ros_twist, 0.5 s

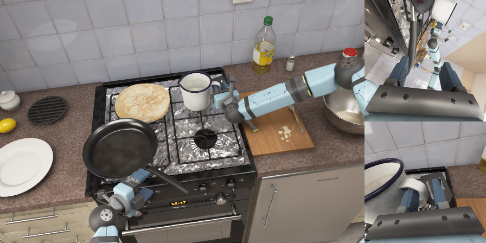R 766 -510 117, 80 -60 -10, -60 -80 0, 31. L 693 14 152, 5 -96 -27, 20 -25 95, 65. Camera 243 297 998, 45 -49 -75, -78 -62 -7

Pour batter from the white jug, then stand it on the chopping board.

right_twist: {linear: {x: 0.000, y: 0.000, z: 0.000}, angular: {x: 0.00, y: 0.00, z: 0.00}}
right_gripper: {position: 0.031}
left_twist: {linear: {x: 0.036, y: -0.023, z: -0.097}, angular: {x: -0.43, y: 0.04, z: 0.08}}
left_gripper: {position: 0.062}
